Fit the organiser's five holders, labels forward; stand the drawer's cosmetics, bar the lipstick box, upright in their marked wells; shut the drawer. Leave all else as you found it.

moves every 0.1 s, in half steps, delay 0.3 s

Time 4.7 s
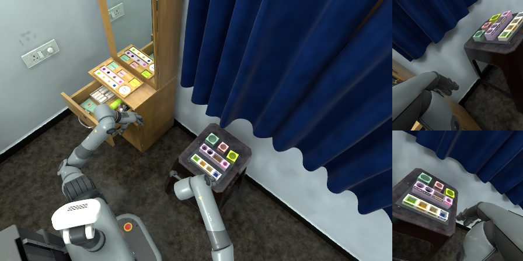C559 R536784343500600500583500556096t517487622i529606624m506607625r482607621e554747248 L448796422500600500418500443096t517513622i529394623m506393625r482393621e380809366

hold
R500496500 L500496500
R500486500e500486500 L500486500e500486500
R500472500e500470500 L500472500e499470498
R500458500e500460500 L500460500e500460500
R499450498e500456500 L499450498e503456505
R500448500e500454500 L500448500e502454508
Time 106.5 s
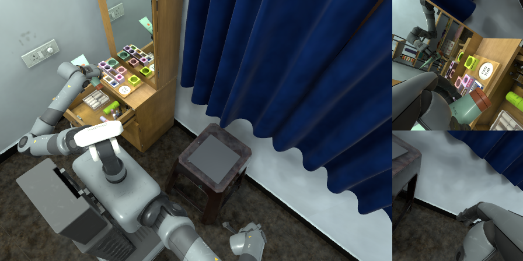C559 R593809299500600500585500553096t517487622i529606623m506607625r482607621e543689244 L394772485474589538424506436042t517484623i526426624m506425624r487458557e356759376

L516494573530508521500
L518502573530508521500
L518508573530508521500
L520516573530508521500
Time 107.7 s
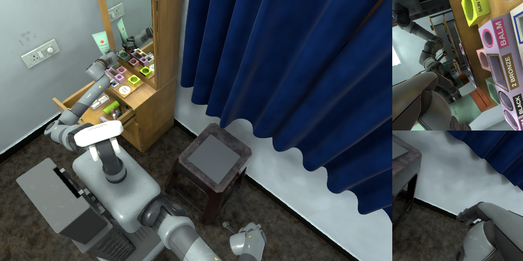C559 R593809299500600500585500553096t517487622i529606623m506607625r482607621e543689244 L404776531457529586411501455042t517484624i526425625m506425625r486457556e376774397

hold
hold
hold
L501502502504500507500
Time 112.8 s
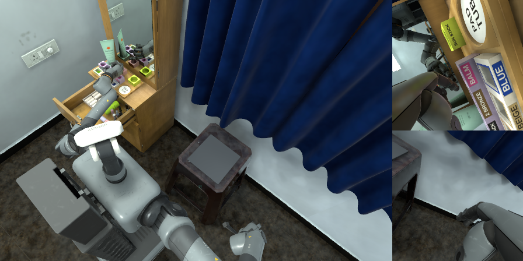C559 R593809299500600500585500553096t517487622i529606623m506607625r482607621e543689244 L409786519455526585411499453070t517512622i529395624m506456580r487460567e382783385

L481486480492496493500t500490501i499515501
L472478460487492486500t500490502i499515501
L465474442481490480500t500489500i499512500
L466480430478488477500t500487500i499513500e460478455
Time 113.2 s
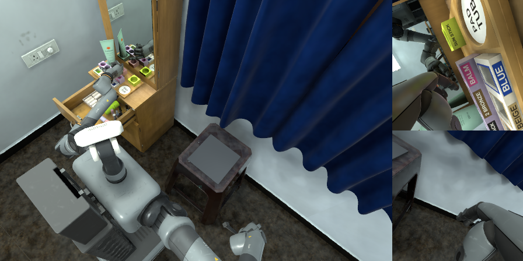C559 R593809299500600500585500553096t517487622i529606623m506607625r482607621e543689244 L409785519455527585412499453069t517512622i529397624m506456576r487460567e381783385

L469492424475488477500i499512500e469482451
L473506422474486475500t499488500i499505500
L477516422474486475500t499499500
L480526423472486476500t500495500i500505499m500500499r500500499
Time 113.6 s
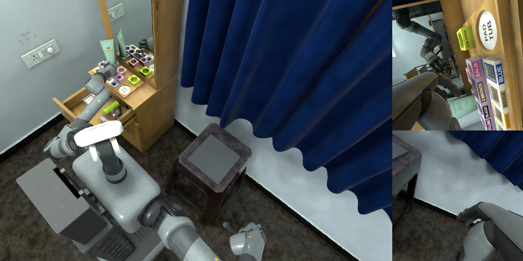C559 R593809299500600500585500553096t517487622i529606623m506607625r482607621e544689244 L402781507454544577416504447045t517498624i527415625m506456575r487460567e372778378

L482536427472486476500t500501500i500502500r500501500
L486546431473486473500t500497500r500501500
L489552436473486473500t500496500r500500501
L491556440474488475500r500499500
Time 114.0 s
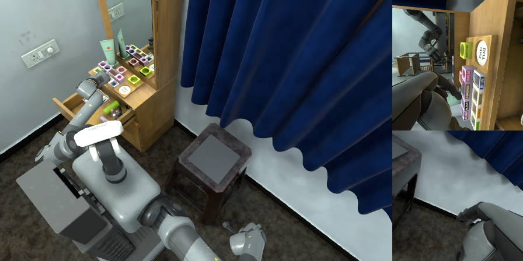C559 R593809299500600500585500553096t517487622i529606623m506607625r482607621e544689244 L396786487458569559424509436033t517489624i526423625m506456575r487460566e368775362

L491560444474488475500t500496500i499505500
L492564453474486475500t501490499i499512498m500500498r500500497
L495566458474486475500t500499500i500499500m500500501r500501500
L496568464472486474500m500500501r500500501
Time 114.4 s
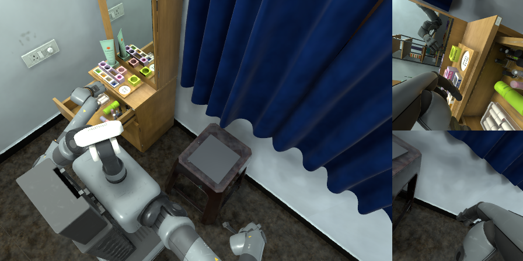C559 R593809299500600500585500553096t517487622i529606623m506607625r482607621e544689244 L395798472468586541432510427029t517485624i526423625m506456574r487460567e369775351

L497566470472488474500i501493501
L500562478474488475500
L503560483474486475500
L505552488474486475500
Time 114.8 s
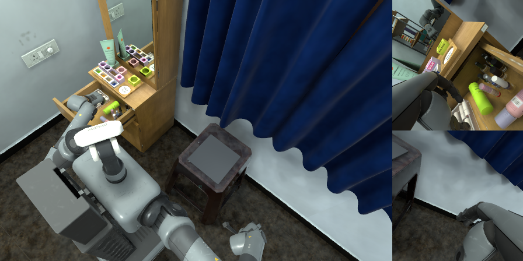C559 R593809299500600500585500553096t517487622i529606623m506607625r482607621e544689244 L394813463483597520442506419026t517483624i526425625m506456575r487460567e371776348

L508542494477488476500
L509528496480490478500
L509516496483492484500e507510514
L509506496488494490500
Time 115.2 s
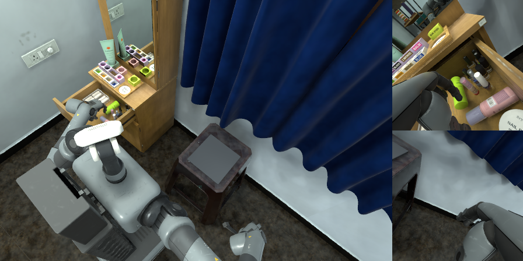C559 R593809299500600500585500553096t517487622i529606623m506607625r482607621e544689244 L395826459501600500451500413027t517484624i526424625m506456575r487460567e372778351

hold
hold
hold
L505512502
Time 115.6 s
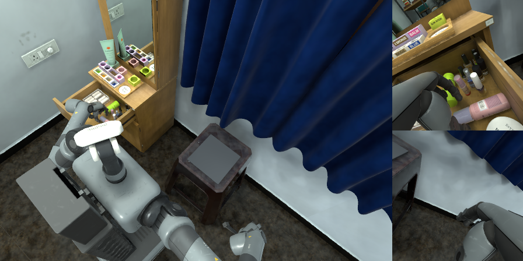C559 R593809299500600500585500553096t517487622i529606623m506607625r482607621e544689244 L397829457512599490456496410027t517484624i526424625m506456575r487460567e373779353

L510524502
L509530500
L506528499
L504524498
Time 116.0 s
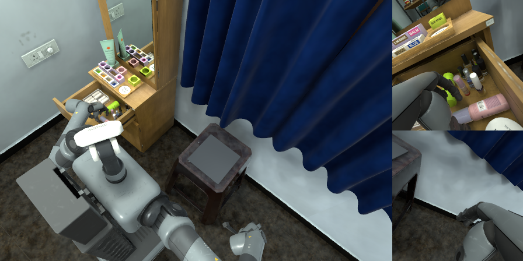C559 R593809299500600500585500553096t517487622i529606623m506607625r482607621e544689244 L398830457512599490456496410027t517484624i526424625m506456575r487460567e374779353

L504522498
hold
hold
hold
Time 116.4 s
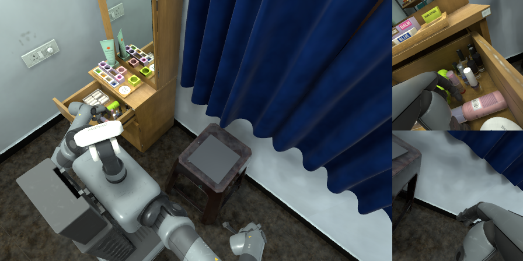C559 R593809299500600500585500553096t517487622i529606623m506607625r482607621e544689244 L400837457512599490456496410027t517484624i526424625m506456575r487460567e376781353

L499500498t500494500i500505500
hold
L500500500i500505500
Lt500496500i500505500
L500500500499502498500t500496500i500505500
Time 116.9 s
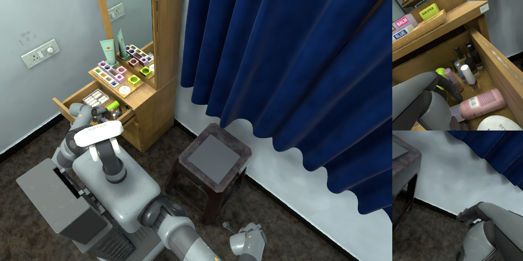C559 R593809299500600500585500553096t517487622i529606623m506607625r482607621e544689244 L400838457512599490456496410024t517482624i526426625m506456575r487460567e376781353

Lt500496500i500505500
L500500500500500500500t500499500i500501500
Lt500494498i499507498m500500499r500500499
L500500500t501487497i499513496m500500497r500500497
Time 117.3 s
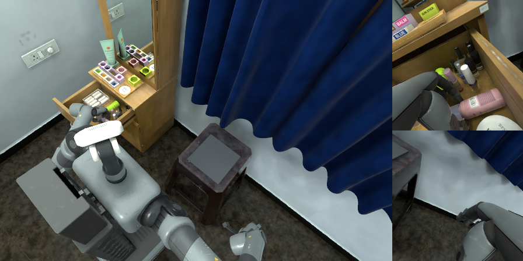C559 R593809299500600500585500553096t517487622i529606623m506607625r482607621e544689244 L400838457513599489455496411016t517477624i525431625m506456575r487460567e375781353

Lt502482495i499518494
Lm500500497r500500497
Lt503482496i499517495m500500497r500500497
L497494504503500501500m500500497r500500497
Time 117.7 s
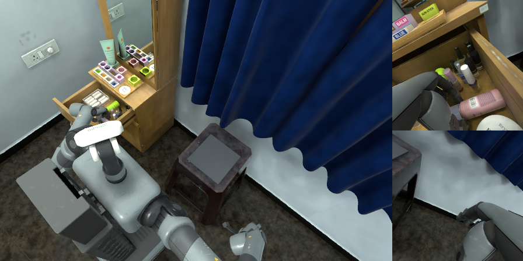C559 R593809299500600500585500553096t517487622i529606623m506607625r482607621e544689244 L400838457512599489456496411014t516476623i525433625m506456574r487460566e376781353

L495486509505502502500m500500497r500500497
L492476511507502505500m500500497r500500497
L488468512511504508500
L487460511514506511500t505483495m500500497r500499497
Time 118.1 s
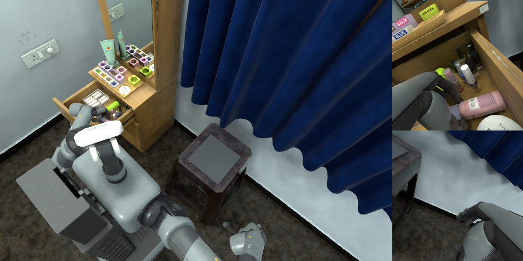C559 R593809299500600500585500553096t517487622i529606623m506607625r482607621e544689244 L399837458512599491455497411013t515475623i525434625m506456570r487460562e375781353

L487452509519506515500
L488444508524508517500m500500497r500499498
L491440504527510518500
L495436504528510520500m500499498r500499499
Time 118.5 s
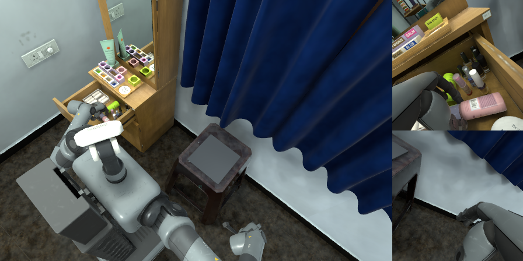C559 R593809299500600500585500553096t517487622i529606623m506607625r482607621e544689244 L397831460506600498453501412013t515474623i525434625m506456567r487459559e374779352

L501436506528510522500
L505436511528510522500
L510434515528510522500
L513432522528510522500
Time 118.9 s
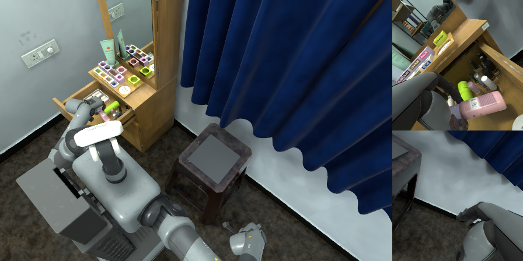C559 R593809299500600500585500553096t517487622i529606623m506607625r482607621e544689244 L395818462493598517446511416013t516475623i525434625m506456564r487458557e372777347

L517432530528510522500e508512512
L522432536528510520500
L524434544528510520500
L527434551528510522500
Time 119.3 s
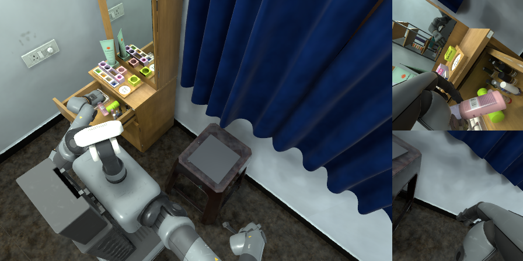C559 R593809299500600500585500553096t517487622i529606623m506607625r482607621e543689244 L397801467477588542436519425014t516475623i525434625m506455563r486458557e373777346

L528436557528510522500
L529438564528510522500
L531442572528510522500
L535446576528510520500
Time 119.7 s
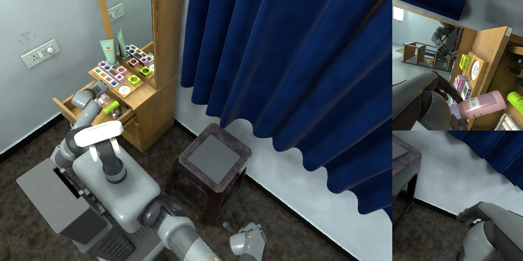C559 R593809299500600500585500553096t517487622i529606623m506607625r482607621e543689244 L402786478468573561428523435014t516475623i525434625m506455563r486458557e374780355

L535454581529510519500
L534464583530510521500
L538476586528510522500
L536494583528510520500
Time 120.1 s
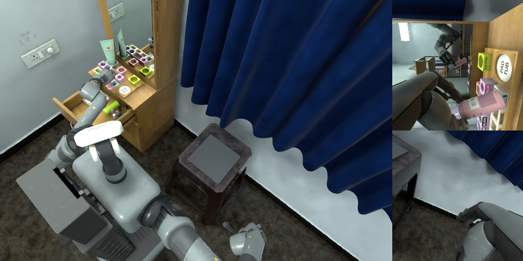C559 R593809299500600500585500553096t517487622i529606623m506607625r482607621e543689244 L408774493464556575420523444014t516475623i525434625m506455563r486458557e375782367

L534516574527510518500
L528530557523508515500
L522536536517506512500
L515530517510504506500
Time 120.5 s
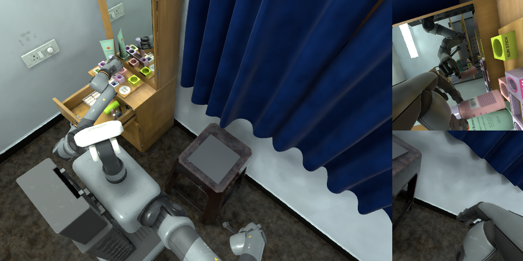C559 R593809299500600500585500553096t517487622i529606623m506607625r482607621e543689244 L416768514463529588412520457014t516475623i525434625m506455563r486458557e383785385

L507514505504502503500
Lt504485497
Lt503491498i499510497
Lt503492499i499509498
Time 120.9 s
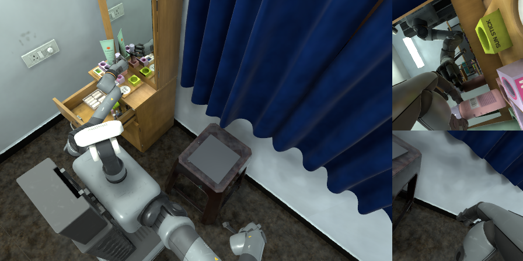C559 R593809299500600500585500553096t517487622i529606623m506607625r482607621e543689244 L421774521465517592409518462013t517474623i525434625m506455563r486458557e390788386

L500500500498500501500
L500500500496500502500
L499504498t501490498
L499508498
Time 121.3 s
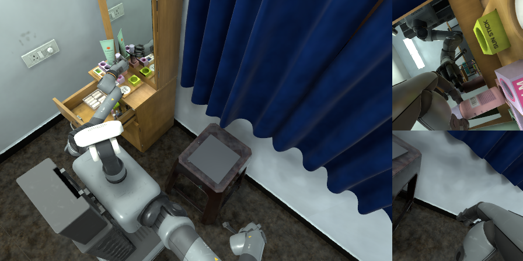C559 R593809299500600500585500553096t517487622i529606623m506607625r482607621e543689244 L421774521465517592409517462015t518476624i525434625m506455563r486458557e390788387

L500510500
L500510500
L498516501
L498522501i499510497
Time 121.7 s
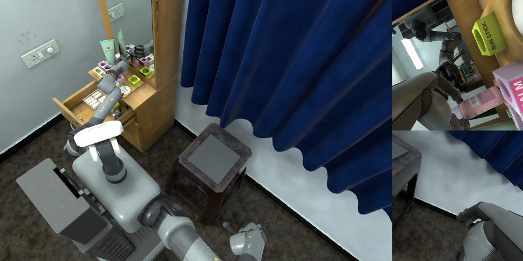C559 R593809299500600500585500553096t517487622i529606623m506607625r482607621e543689244 L421775521465518592409516462015t518476624i525434625m506455563r486458557e389788386

L500528500t503488497i499512496
L500532500t505486497i499514496
L501532502t506483496i499515495
L500530500t506481496i499517495
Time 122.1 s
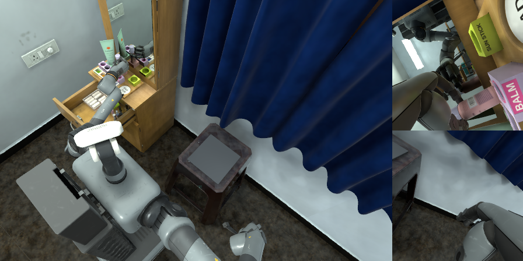C559 R593809299500600500585500553096t517487622i529606623m506607625r482607621e544689244 L421777521465517592409516462015t514476623i525434625m506455563r486458557e391789386

L500526500t506480495i498519494
hold
hold
L501510502t507480495
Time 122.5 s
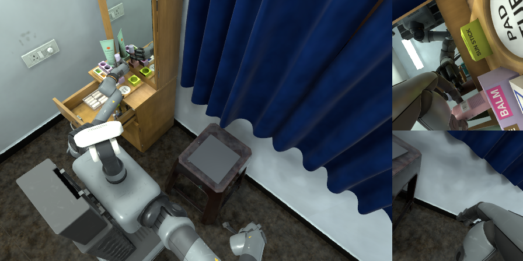C559 R593809299500600500585500553096t517487622i529606623m506607625r482607621e544689244 L421780521465517592409517462014t515475623i525434625m506455563r486458557e393790385

L500500500
L500492500
L501484502
L501476502
